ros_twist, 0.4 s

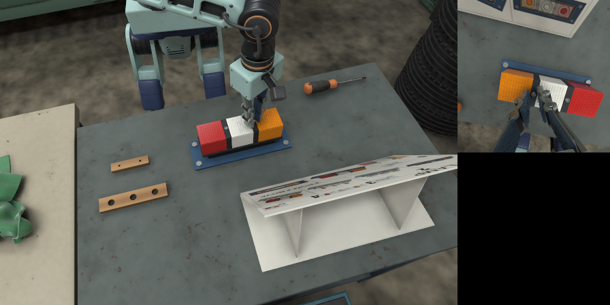R 465 213 118, 0 0 -100, 59 -81 0, 16. Camera 908 128 720, -50 2 -86, 10 99 -4

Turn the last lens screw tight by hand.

twist: {linear: {x: -0.001, y: 0.000, z: 0.001}, angular: {x: 0.00, y: 0.00, z: 0.83}}
gripper: {position: 0.000}
